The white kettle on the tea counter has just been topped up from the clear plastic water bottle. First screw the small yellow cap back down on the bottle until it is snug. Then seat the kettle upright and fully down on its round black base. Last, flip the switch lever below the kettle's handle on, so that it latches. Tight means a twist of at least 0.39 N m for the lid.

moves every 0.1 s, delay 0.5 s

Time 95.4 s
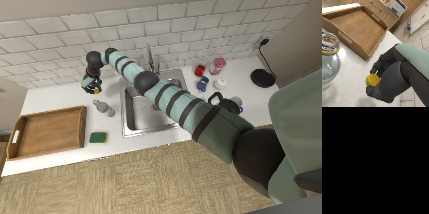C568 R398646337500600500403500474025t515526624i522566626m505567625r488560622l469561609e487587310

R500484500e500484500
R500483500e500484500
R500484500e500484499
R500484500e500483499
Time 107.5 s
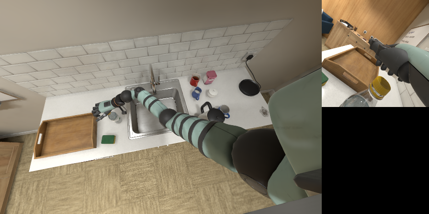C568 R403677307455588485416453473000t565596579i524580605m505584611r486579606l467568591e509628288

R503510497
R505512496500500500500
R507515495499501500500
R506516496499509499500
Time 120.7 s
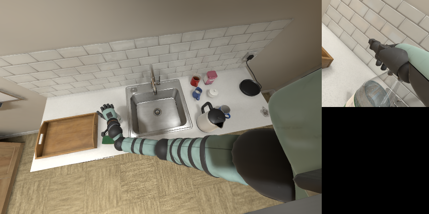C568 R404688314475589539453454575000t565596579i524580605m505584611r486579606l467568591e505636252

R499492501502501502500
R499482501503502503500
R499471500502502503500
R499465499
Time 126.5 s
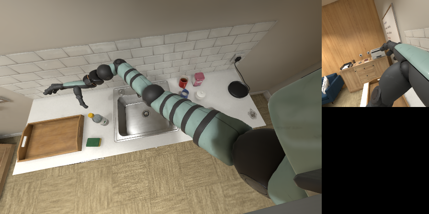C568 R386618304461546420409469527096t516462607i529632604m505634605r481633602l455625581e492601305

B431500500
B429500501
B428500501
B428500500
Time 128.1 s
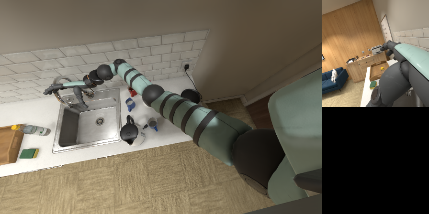C568 R386618304461546421409469527096t516462607i529632604m505634605r481633602l455625581e489601304

B465500500
B470500500
B476500500
B482500500
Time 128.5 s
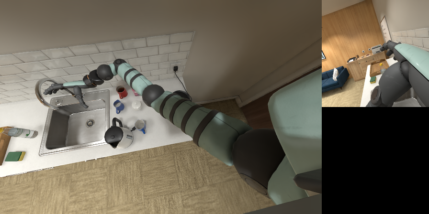C568 R386618304461546421409469527096t516462607i529632604m505634605r481633602l455625581e490601305

B488500501
B494500501
hold
hold
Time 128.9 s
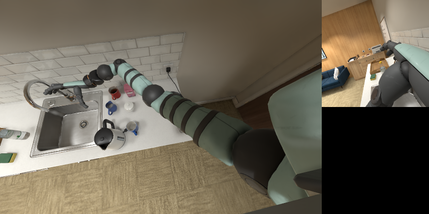C568 R386618304461546421409469527096t516462607i529632604m505634605r481633602l455625581e492601305

hold
hold
hold
R500503500
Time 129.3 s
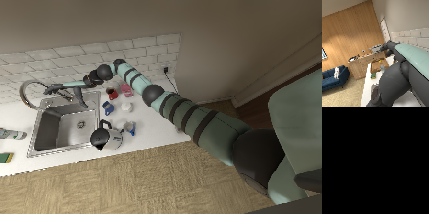C568 R386618304461546420409469527096t516462607i529632604m505634605r481633602l455625581e492601305

R500508500e500508500
R500513500e500515500
R500518500e500519500
R500522500e500520500
R500526500e500520500
R500524500e500520500
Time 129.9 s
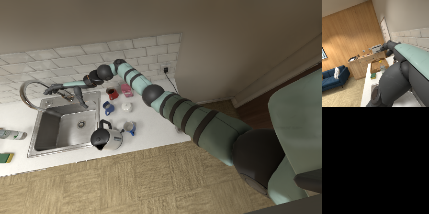C568 R386618304461546420409469527096t516462607i529632604m505634605r481633602l455625581e492601305

R500520500e500520500
R500519500e500520500
R500520500e500520500
R500519500e500520500
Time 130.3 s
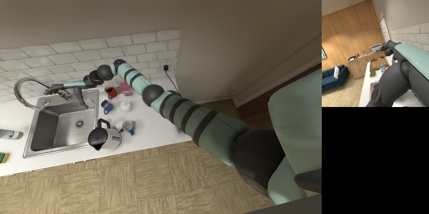C568 R386618304461546421409469527096t516462607i529632604m505634605r481633602l455625581e492602305

R500519500e500520500
R500519500e500520500
R500520500e500520500
R500520500e500520500
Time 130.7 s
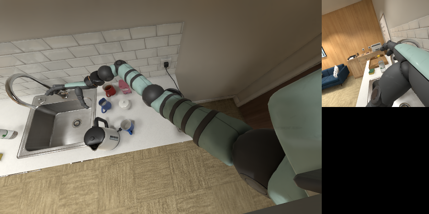C568 R386620304461546420409469527096t516462607i529632604m505634605r481633602l455625581e492601305

R500520500e500520500
R500519500e500520500
R500520500e500520500
R500520500e500520500
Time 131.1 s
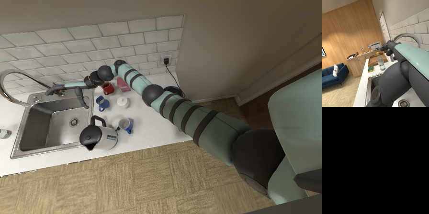C568 R386619304461546420409469527096t516462607i529632604m505634605r481633602l455625581e492601305

R500519500e500520500
R500519500e500520500
R500519500e500520500
R500515500e500520500
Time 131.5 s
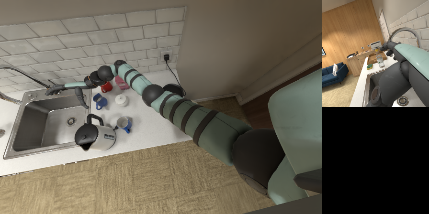C568 R386619304461546420409469527096t516462607i529632604m505634605r481633602l455625581e492601305

R500510500e500516500
Re500508500
hold
hold
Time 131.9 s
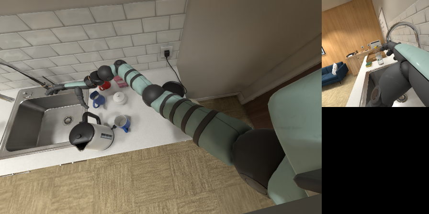C568 R386619304461546420409469527096t516462607i529632604m505634605r481633602l455625581e492601305

hold
hold
R502502500498500499500
R505503500495500498500
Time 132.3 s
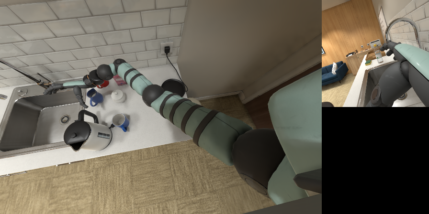C568 R386617304461546420409469527096t516462607i529632604m505634605r481633602l455625581e492601305

R507505500492500496500
R508506499490501495500
R509508498488501494500
R511512497485501493500
R511513496483501493500
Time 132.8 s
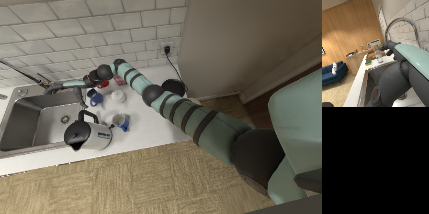C568 R386618304461545420409470528096t516462607i529632604m505634605r481633602l455625581e492601305

R512514494482501492500
R509514493484501492500
R507513492487500493500
R503511491490498495500
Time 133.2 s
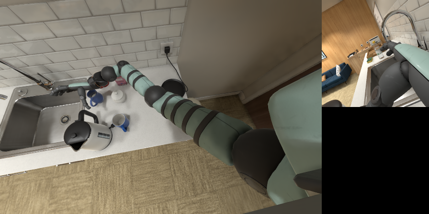C568 R390620304463536414407481532096t516462607i529632604m505634605r481633602l455625581e494603305

R501510492492498496500
R500506494495498498500
R501504496498499499500
R499501499
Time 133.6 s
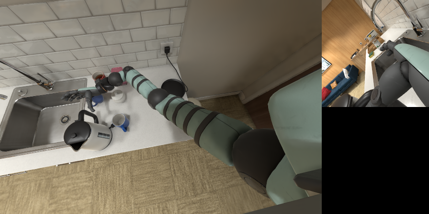C568 R395625301465517408407502536096t516462607i529632604m505634605r481633602l455625581e497608304

hold
hold
R500500500
R501501499
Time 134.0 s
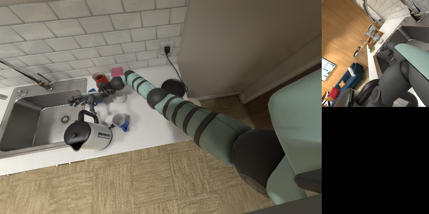C568 R396629297468507406406512533096t516462607i529632604m505634605r481633602l455625581e496606304

R501505495
R502510491499500500500
R502515486
R503518483
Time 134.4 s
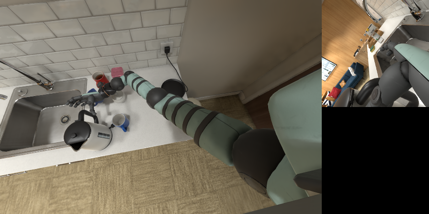C568 R396629297468507406406512533096t516462607i529632604m505634605r481633602l455625581e496606304

R503516484
R502513487
R501508491
R501505493
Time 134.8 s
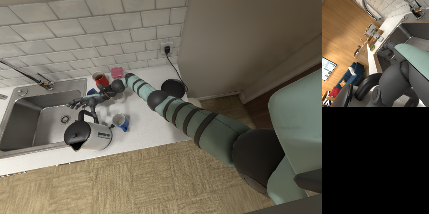C568 R396632294468506405406512533096t516462607i529632604m505634605r481633602l455625581e497608302

R501502497
hold
hold
R500500500500499500500
